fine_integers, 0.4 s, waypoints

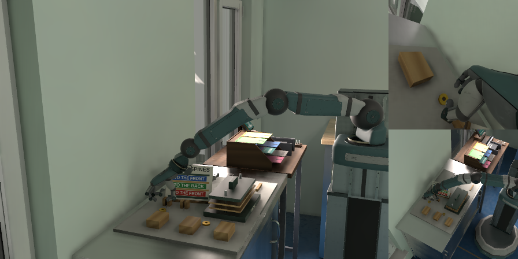R 404 -683 48, 0 0 -100, 43 -90 0, 21, tips 17 22 106, 17 72 107, 6 44 74. Base. Camera 1677 62 667, -88 -42 -22, -42 91 -2
40418,-68316,4824,30610,6992,-18,2099,1683,2182,10632,1674,7193,10723,617,4369,7397,0,0,0

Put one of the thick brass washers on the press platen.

40164,-68242,482,30616,6998,-14,2138,1680,2140,10599,1668,7207,10728,619,4371,7409,1,0,-1
